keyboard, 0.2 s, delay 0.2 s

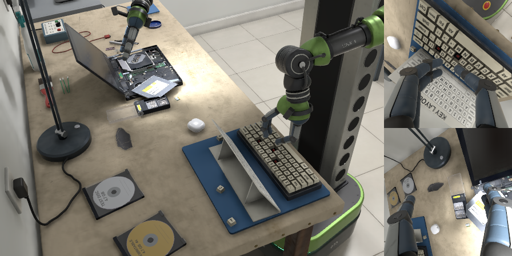R -264 601 1118, -42 83 -38, -18 33 93, 126, tips 0 -75 146, 12 74 147, -12 74 147. L 180 733 815, -39 91 12, 70 38 -61, 21, tips 0 20 146, 12 -18 146, -12 -18 146. Base. Camera 824, -5 64 76, 100 7 0

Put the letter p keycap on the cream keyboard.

L> a26 r1 w26 i1 q5 j6 x1
